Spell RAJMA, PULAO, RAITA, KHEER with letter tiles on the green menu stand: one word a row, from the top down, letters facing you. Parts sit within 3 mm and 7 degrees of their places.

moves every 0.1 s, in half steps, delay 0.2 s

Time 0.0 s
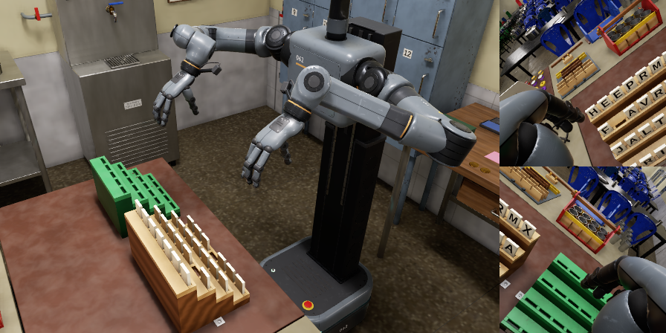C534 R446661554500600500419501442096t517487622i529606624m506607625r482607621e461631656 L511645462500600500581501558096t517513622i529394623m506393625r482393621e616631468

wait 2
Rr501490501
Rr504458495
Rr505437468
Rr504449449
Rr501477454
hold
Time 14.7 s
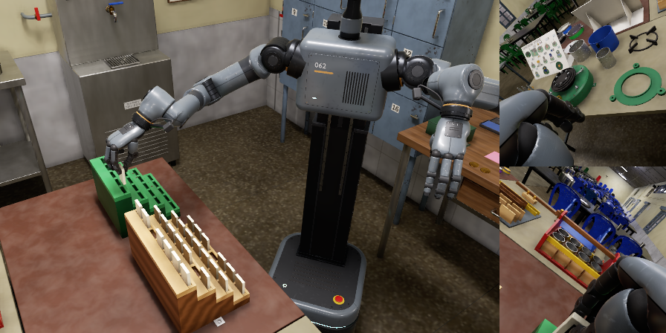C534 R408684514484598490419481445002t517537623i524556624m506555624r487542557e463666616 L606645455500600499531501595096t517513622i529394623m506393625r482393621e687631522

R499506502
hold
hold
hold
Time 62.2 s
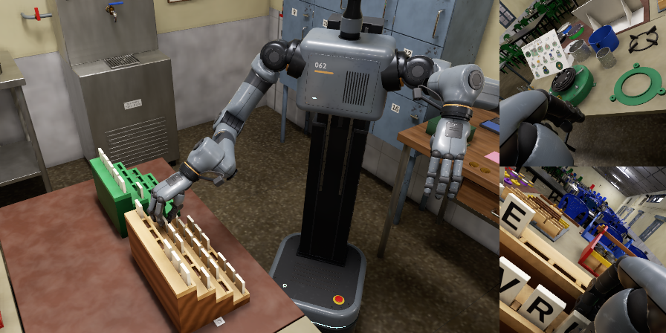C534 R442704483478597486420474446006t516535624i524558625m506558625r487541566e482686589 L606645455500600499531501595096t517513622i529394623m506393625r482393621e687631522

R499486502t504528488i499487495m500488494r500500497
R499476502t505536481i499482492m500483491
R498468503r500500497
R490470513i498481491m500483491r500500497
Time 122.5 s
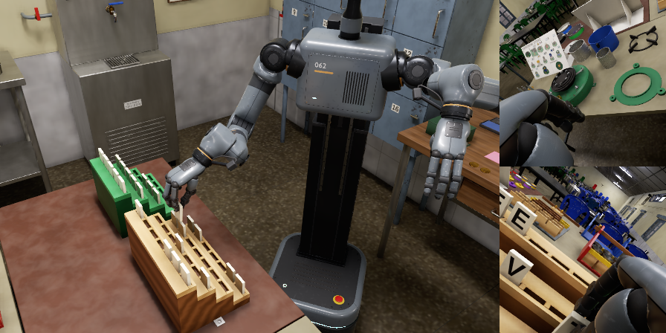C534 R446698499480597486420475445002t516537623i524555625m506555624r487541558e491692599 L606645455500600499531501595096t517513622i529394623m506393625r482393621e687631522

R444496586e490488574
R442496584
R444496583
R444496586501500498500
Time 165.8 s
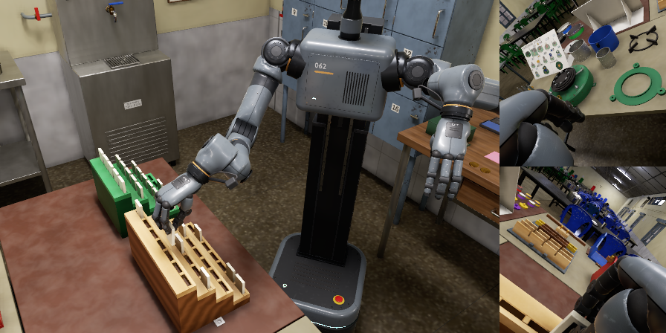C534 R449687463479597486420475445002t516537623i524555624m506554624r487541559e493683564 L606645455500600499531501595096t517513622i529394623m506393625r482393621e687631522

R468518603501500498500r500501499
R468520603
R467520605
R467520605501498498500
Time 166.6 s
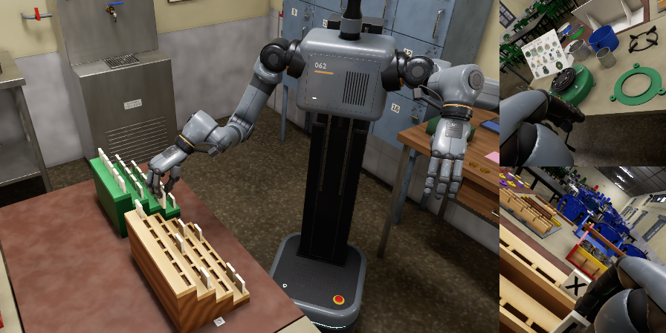C534 R437694506480597486421476444002t516537623i524555624m506554624r487542557e494693604 L606645455500600499531501595096t517513622i529394623m506393625r482393621e687631522

R467518602501500498500
R468518603
R468518603
R469518602501500498500
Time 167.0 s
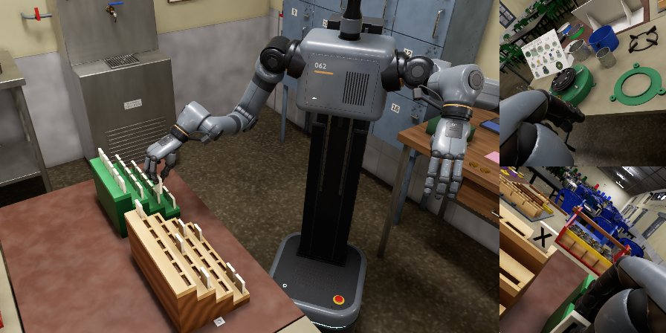C534 R430698529481597486421477444002t516537623i524555624m506554624r487542557e498692624 L606645455500600499531501595096t517513622i529394623m506393625r482393621e687631522

R469522602
R470526597
R472536584
R477546568501498498500
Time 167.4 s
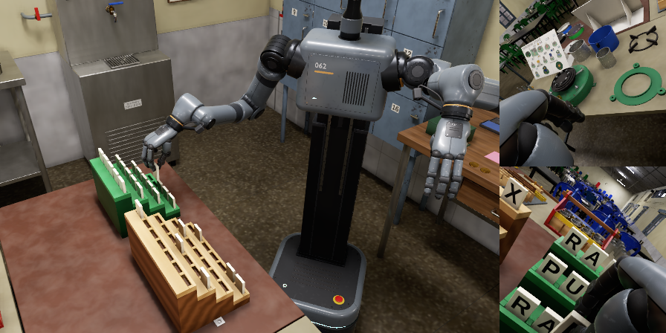C534 R422704554483597486421478443002t516537623i524555624m506554624r487542557e506687639 L606645455500600499531501595096t517513622i529394623m506393625r482393621e687631522

R487556545
R493560522502500501500
R497548508
R500532500
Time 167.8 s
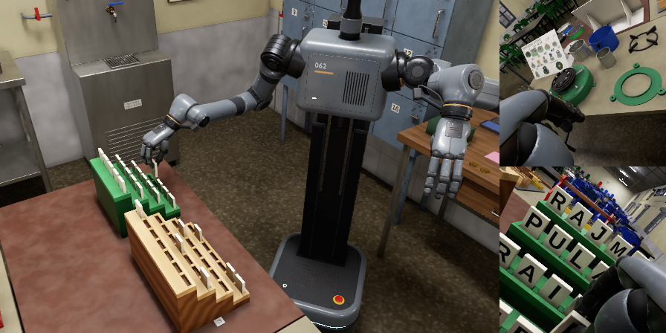C534 R419713564483598486421479442002t516536623i524555624m506554624r487542557e511685645 L606645455500600499531501595096t517513622i529394623m506393625r482393621e687631522

R501518498
hold
hold
hold
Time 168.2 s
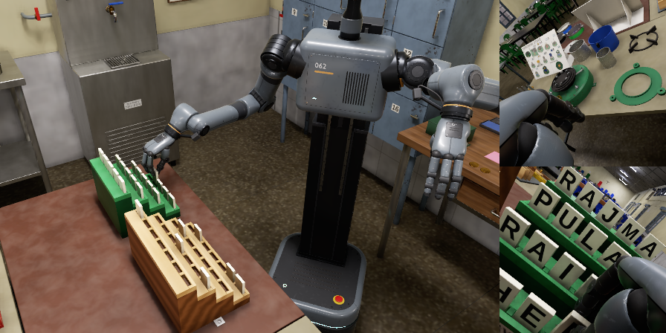C534 R419720565483598487421478442002t516536623i524555624m506554624r487542557e513686644 L606645455500600499531501595096t517513622i529394623m506393625r482393621e687631522

R498500499498500499500
R496502499498498499500
R496504499498498499500
R499504502
R500508500
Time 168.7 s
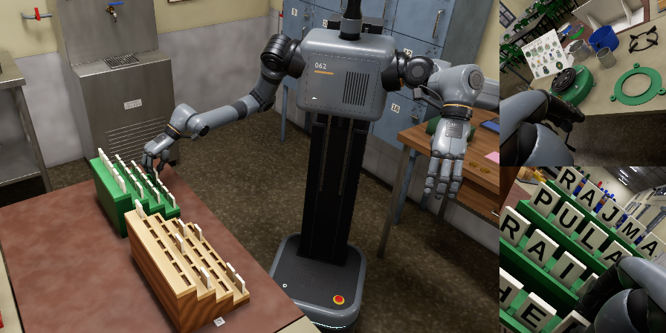C534 R419720564483598486421478442002t516536623i524555624m506554624r487542557e512686644 L606645455500600499531501595096t517513622i529394623m506393625r482393621e687631522

R501514498
R501518498
R500518500t503526489i499486494m500488494
R500512500t501509497i500495498m500496498
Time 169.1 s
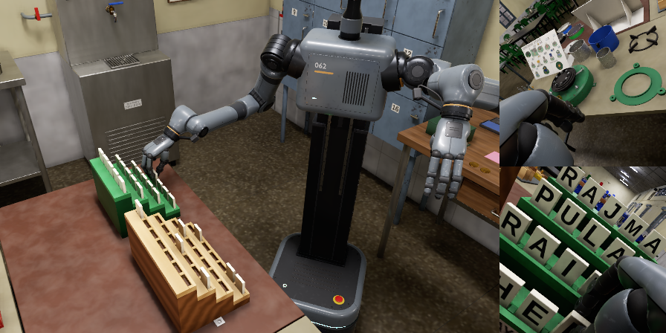C534 R419723564484598486421479442002t516536623i524555624m506554624r487542557e513686643 L606645455500600499531501595096t517513622i529394623m506393625r482393621e687631522

Rt500499500i500501500m500501500
Rt500499500i500501500m500501500
Rt500499500i500502500m500502500
Rt500499500i500502500m500502500
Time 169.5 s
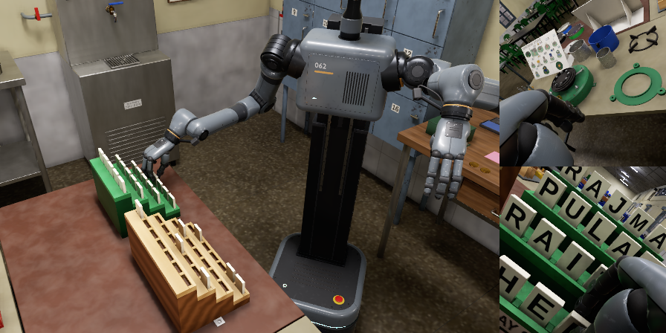C534 R419725564484598486421478442005t516534623i524556625m506556624r487542557e513687643 L606645455500600499531501595096t517513622i529394623m506393625r482393621e687631522

Rt500496500i501506500m500507500r500499501
Rt500495500r500499505
Rt500497500r500499505
Rr500499506
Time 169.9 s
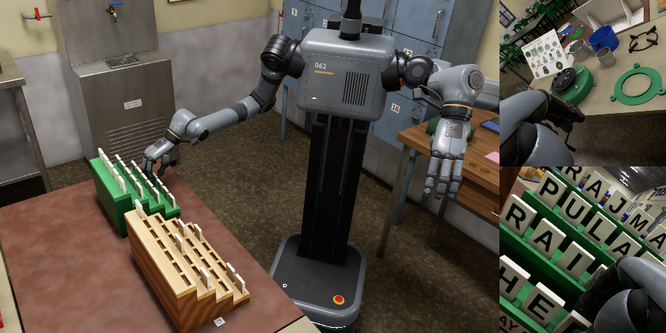C534 R419725564484598486421478442012t516532623i525561625m506560624r487542558e513687643 L606645455500600499531501595096t517513622i529394623m506393625r482393621e687631522

Rr500499505
hold
R499496502r500500502
R499482502r500500501
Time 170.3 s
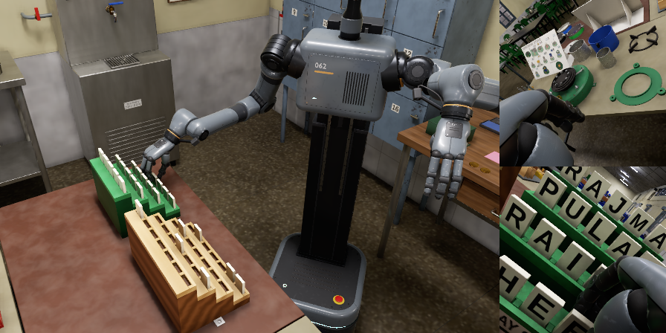C534 R419725564484598486421478442017t516530623i525563625m506563624r487540565e513687643 L606645455500600499531501595096t517513622i529394623m506393625r482393621e687631522

R500470500
R504468495
R510472487
R521482468
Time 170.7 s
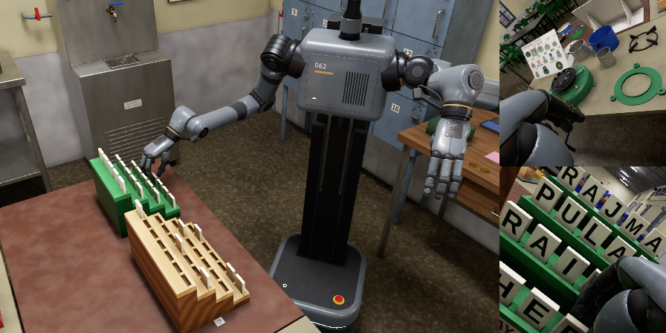C534 R419720564484598486421478442017t516530623i525563625m506563624r487540566e512686644 L606645455500600499531501595096t517513622i529394623m506393625r482393621e687631522

R534494448
R548498426499502502500
R557500413
R561500408e512526447
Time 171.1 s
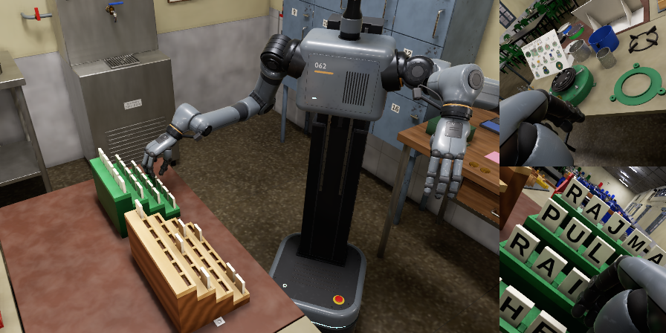C534 R424717556483598486421478442017t516530623i525563625m506563624r487540566e514690638 L606645455500600499531501595096t517513622i529394623m506393625r482393621e687631522

R562498406502500501500e493514460
R562500409e491514456
R562500409e487516453
R561500408499502502500e481514451
